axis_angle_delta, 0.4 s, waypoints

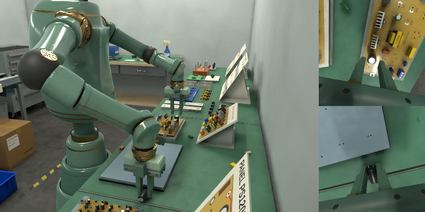R 287 -493 818, 0 0 -100, 92 -38 0, 21. L 438 16 880, 1 0 -100, -94 34 -1, 29. Base. Camera 297 -1138 1306, 5 95 -32, 100 -5 0

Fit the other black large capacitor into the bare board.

right position: 0.1 0.1 0.3; gripper: 1.6
left position: -0.1 -0.2 0.1; rotation: -0.31 0.09 0.95 1.6; gripper: 3.4
